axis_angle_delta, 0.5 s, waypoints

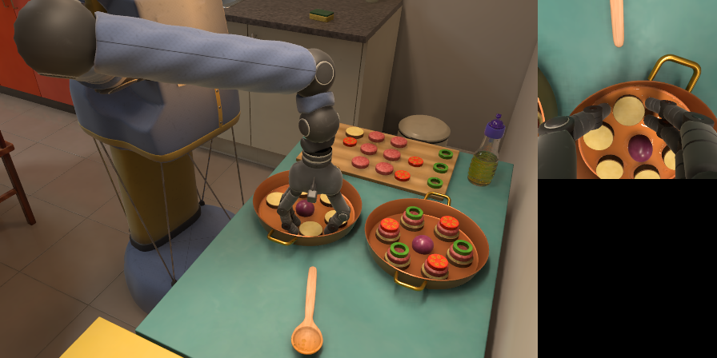R 718 -219 26, 0 0 -100, -90 -43 0, 54, tips 0 -39 177, 15 38 178, -15 39 178. Base. Camera 1136 -894 729, -51 63 -59, 78 62 0

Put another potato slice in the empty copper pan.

position: -0.1 0.0 2.0; rotation: 0.07 -0.01 -1.00 0.5; gripper: 5.5; thumb: 0.0 0.0 0.0; index: 0.0 0.1 0.0; middle: 0.0 0.1 0.0
base: 0.0 0.0 0.0
